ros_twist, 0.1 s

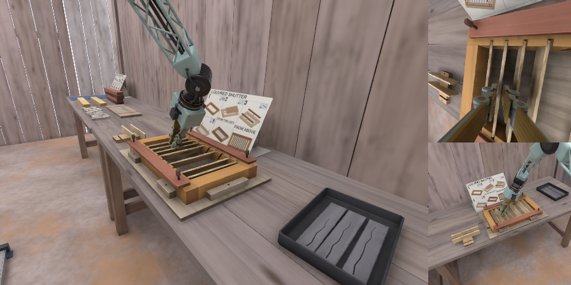R 941 238 59, 0 57 -82, 0 -82 -57, 13. Camera 526 -575 388, 58 74 -34, 79 -61 3

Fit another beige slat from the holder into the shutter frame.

twist: {linear: {x: 0.005, y: -0.042, z: 0.080}, angular: {x: 0.00, y: 0.00, z: 0.00}}
gripper: {position: 0.013}
